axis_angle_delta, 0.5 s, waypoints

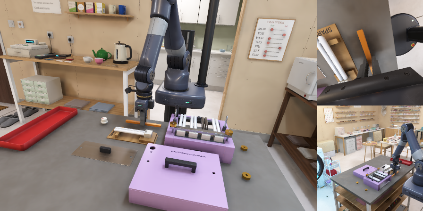R 392 -105 895, 0 0 -100, -100 -1 0, 13. Base. Camera 1094 84 1290, -91 -16 -39, -20 98 6

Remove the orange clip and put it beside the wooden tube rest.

position: 0.0 0.1 -0.1; gripper: 0.7
base: 0.0 0.0 0.0
